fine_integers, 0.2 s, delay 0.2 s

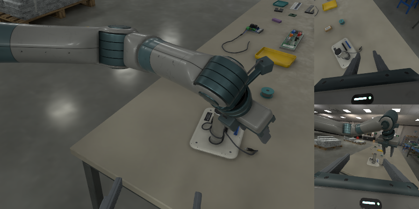R 572 -99 1035, 26 96 -7, 96 -26 -2, 128. L 818 99 988, 50 35 -79, 58 -82 0, 48. Camera 556 -410 1465, 5 80 -60, 100 -6 0
57245,-9867,103477,-14680,-10978,-13467,12800,81794,9912,98789,-26680,-8428,-9120,4833

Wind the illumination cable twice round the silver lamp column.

done
